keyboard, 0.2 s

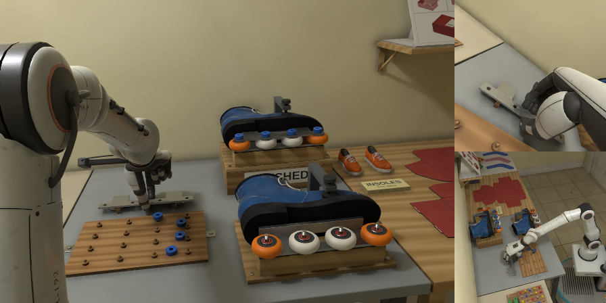R -240 486 883, -1 99 16, -12 -16 98, 17, tips 22 47 176, 34 86 178, 9 85 178, -14 59 82, -31 59 74. Base. Camera 516, -2 38 93, 100 5 0

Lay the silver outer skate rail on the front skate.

> a1 r10 x14 ring -1 0 -1 little 0 0 -1
